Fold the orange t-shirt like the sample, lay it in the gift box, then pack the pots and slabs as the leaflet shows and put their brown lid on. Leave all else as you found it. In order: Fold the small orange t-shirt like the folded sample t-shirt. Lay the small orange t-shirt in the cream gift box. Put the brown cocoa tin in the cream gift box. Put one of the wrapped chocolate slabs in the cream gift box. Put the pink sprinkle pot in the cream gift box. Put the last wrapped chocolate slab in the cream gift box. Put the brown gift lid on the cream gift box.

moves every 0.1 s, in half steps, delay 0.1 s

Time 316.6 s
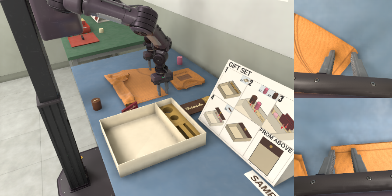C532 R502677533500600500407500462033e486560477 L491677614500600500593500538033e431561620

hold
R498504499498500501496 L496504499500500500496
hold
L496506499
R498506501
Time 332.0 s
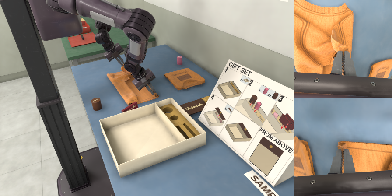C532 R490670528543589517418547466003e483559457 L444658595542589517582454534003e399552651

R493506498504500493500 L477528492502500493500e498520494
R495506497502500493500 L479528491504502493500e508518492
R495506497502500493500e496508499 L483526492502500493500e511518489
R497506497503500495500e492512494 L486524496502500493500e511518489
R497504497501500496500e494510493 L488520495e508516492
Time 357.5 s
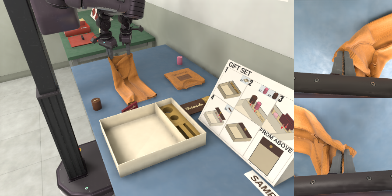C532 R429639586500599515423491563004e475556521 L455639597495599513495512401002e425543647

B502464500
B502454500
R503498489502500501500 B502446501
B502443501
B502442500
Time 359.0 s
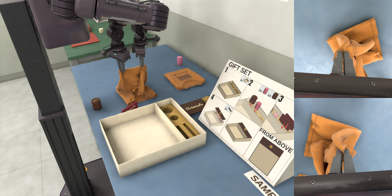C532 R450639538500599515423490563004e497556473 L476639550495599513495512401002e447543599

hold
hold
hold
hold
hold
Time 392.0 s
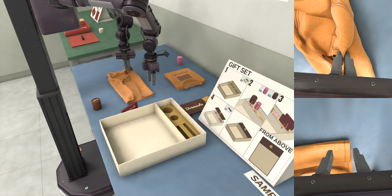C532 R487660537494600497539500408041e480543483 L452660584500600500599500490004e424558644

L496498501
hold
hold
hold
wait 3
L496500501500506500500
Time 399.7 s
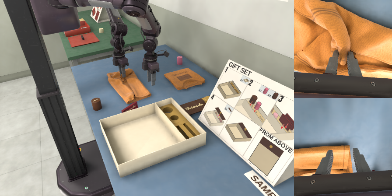C532 R487660537494600497539500408041e480543483 L443671586500600500557500418018e425556643

hold
L496500501500500500514
hold
hold
L498498501
L498498501500500500514
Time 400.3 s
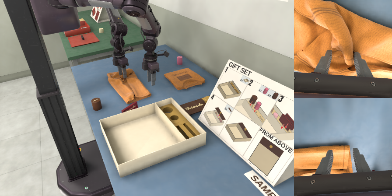C532 R487660537494600497539500408041e480543483 L442671586500600500557500418046e425556643

hold
hold
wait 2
L496492499
L493484498500502500500
L493474498500504500500
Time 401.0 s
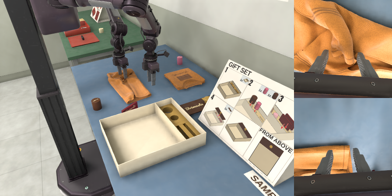C532 R487660537494600497539500408041e480543483 L442670586500600500556500417060e425555643

L495468495499504498500
L493466491500504500500
L493468490500506500500
L496470485500506500500
L498472480500504500500
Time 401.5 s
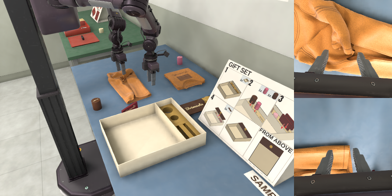C532 R487660537494600497539500408041e480543483 L441662584500600500553500415060e426551644

L501478481
L500484485500502500500
hold
hold
hold
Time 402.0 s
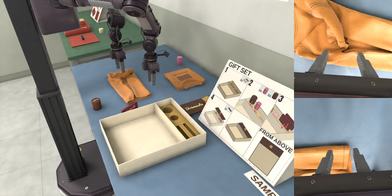C532 R487660537494600497539500408041e480543483 L442657580500600500551500414060e428550642

R500496500500504500497 L497500503500500500494
R502494501499510498500 L495500505500502500489
R507490502501516498500 L494502510
R509488502501520498500 L496504514500500500486
R511486501499526498494 L495506518500502500500
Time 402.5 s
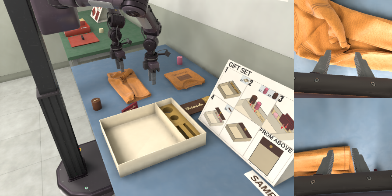C532 R489659537495600498530500405038e480543482 L441658581500600500550500413044e427549643

R513486503499528498500 L495506518500502500495
R514486504499528498500 L495506518
R513486503499530498500 L494508516500502500495
R513486503501530498500 L494508516
R513486503501530496500 L494508514500502500500
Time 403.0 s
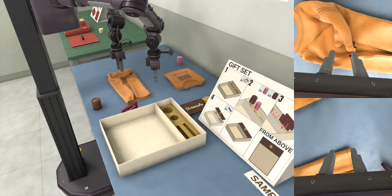C532 R493655538496600499503500400032e480543480 L440660586500600500549500413034e425549646

R513488503499528496500 L495508512
R514488504499528498500 L495510512500502500500e499498502
R514490504499528498500 L497510511e501496502
R514490504499530498500e502498506 L498508507499502498500
R514490504499530498500e502498506 L497510505500502500500
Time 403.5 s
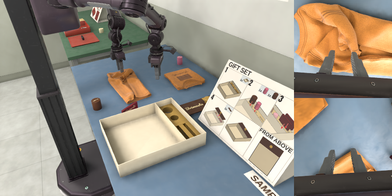C532 R498652539498600500473500404032e479543479 L440663589500600500547500412034e424549647

R516490504499528496500e502500508 L495510504500502500500
R513490503499528498500e502502508 L496510501
R514490504500530500500 L498510501
R514490504500530500500 L498512501
R512492505500528500500 L498512501
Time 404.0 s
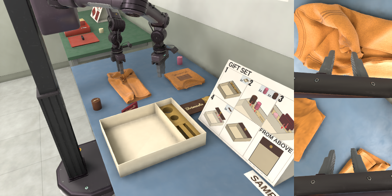C532 R502650539500600500450500414032e480543480 L440666589500600500546500411034e424551647

R512492505500528500500 L498512501
R514492504500530500500 L498514499
R514492504499530498500 L498514499
R514492504499530498500 L498514501
R512494505500528500500 L498514501
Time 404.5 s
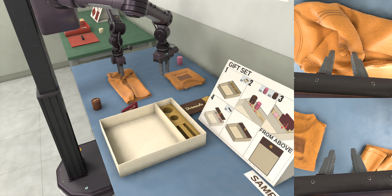C532 R507648541500600500428500431032e480544481 L440670589500600500546500411034e424553646

R512494507500528500500 L498516501
R512494505500526500500 L498514501
R509496504500522500500 L498512501
R507496504500518500500 L498508501
R505496503500512500500 L498506501
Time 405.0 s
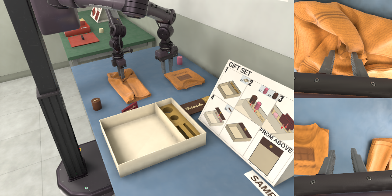C532 R510647542500600500413500450032e480545482 L440674589500600500546500411034e424556645

hold
hold
L498500499500500500494
hold
hold
L496498501
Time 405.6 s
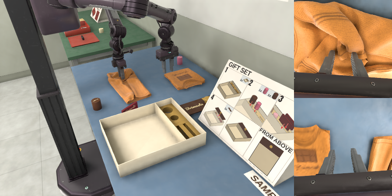C532 R511647542500600500411500454032e480545483 L440675589500600500546500411029e424557644

hold
hold
L498500501500500500494
hold
hold
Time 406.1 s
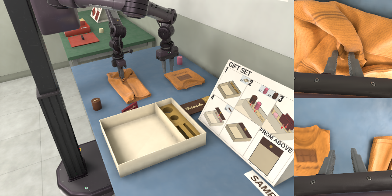C532 R511647542500600500411500453032e480545483 L440675589500600500546500411022e424557644

hold
L498498501500500500494
hold
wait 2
L498500501500500500495
hold
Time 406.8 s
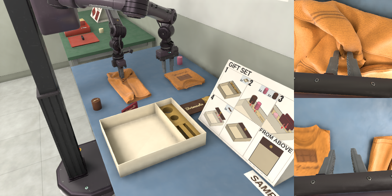C532 R511647542500600500411500454032e480545483 L440675589500600500546500411016e424557644

hold
hold
L496498501500500500496
hold
hold
L498500501500500500495
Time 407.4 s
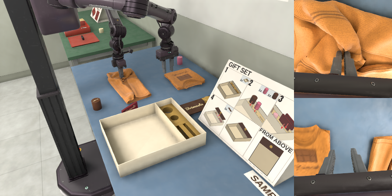C532 R511647542500600500411500454032e480545483 L440674589499600500546500411005e424556644

hold
L498500501
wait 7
R497498503
hold
hold
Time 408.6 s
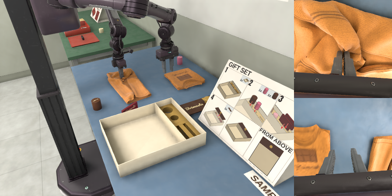C532 R511647542500600500411500453032e480545483 L440675589499600500546500411003e424557644

hold
L497492503
L497486505
L498476507501502498500
L496470507
L496466507500502500500
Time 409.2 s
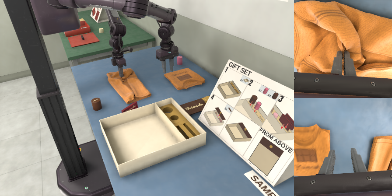C532 R511647542500600500411500454032e480545483 L440671590500600500545500411003e423554646

L498464509500504500500
L501464510500504500500
L505464511500506500500
L509464510500506500500e502470508
L514466513500506500500e502472506
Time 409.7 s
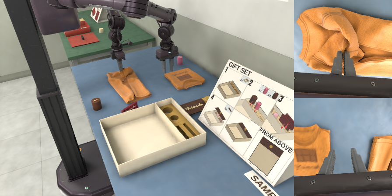C532 R511647542500600500411500454032e480545483 L440662592500600500542500409003e423548650

L516470512e501476504
L516472512500504500500
L513478509500504500500
L510486506
hold
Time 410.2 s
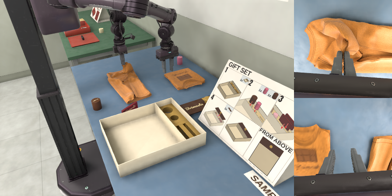C532 R511647542500600500411500454032e480545483 L445654595500600500539500408003e423541651

hold
L498498501
hold
hold
L496500501500502500500
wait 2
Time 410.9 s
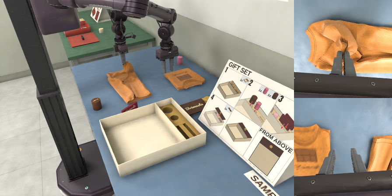C532 R511647542500600500411500453032e480545483 L446654596500600500538500407003e423541652

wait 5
L502490501
L507482504
L515474508499500502500
L522468512
L529466515499500502500
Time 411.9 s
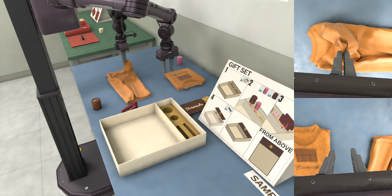C532 R511647542500600500411500454032e480545483 L448650596499600500538500407003e422539652

L531468514499500502500
L533472516499500504500
L534480517499502504500
L536488517497502503500
L538496518499500502500
